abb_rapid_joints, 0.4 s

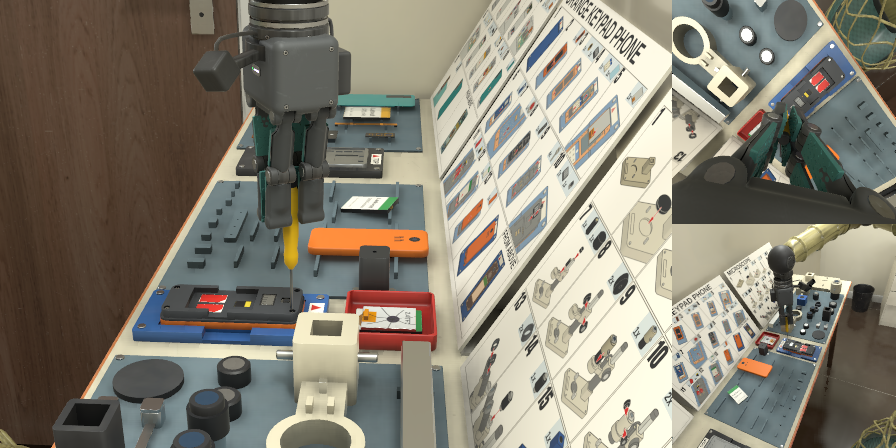R joints 96 48 78 118 -89 -82 -139, 638 -156 127, -2 0 -100, -48 88 1, 6. Torso joints 670. Base. Camera 726 -852 404, -6 92 -39, 100 7 0
MoveAbsJ [96.1,48.5,78.4,118.3,-88.9,-82.4,-139.4], vmax, fine, tool0;
g_MoveTo 6.2;
Set_torso [670.3];
Set_base [0.0,0.0,0.0];

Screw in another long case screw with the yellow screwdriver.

MoveAbsJ [95.6,48.6,78.6,118.3,-89.5,-82.2,-164.1], vmax, fine, tool0;
g_MoveTo 0.0;
Set_torso [672.7];
Set_base [-0.1,0.0,0.0];
